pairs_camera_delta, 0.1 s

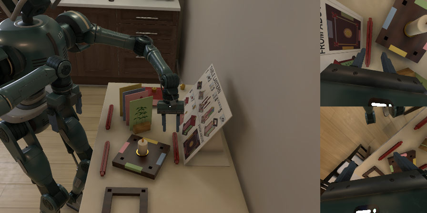R -331 44 1053, -5 82 57, 48 -48 73, 110. L 47 96 1267, 2 96 28, -99 -2 14, 46. Base. Camera 895, 5 -82 -57

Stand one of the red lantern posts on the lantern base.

R: position x=+0 y=+0 z=+0 | L: position x=+17 y=+3 z=+17 rotation rx=-5.2 ry=-8.1 rz=+0.7 | base forward=+0 left=+0 turn_left=+0.0
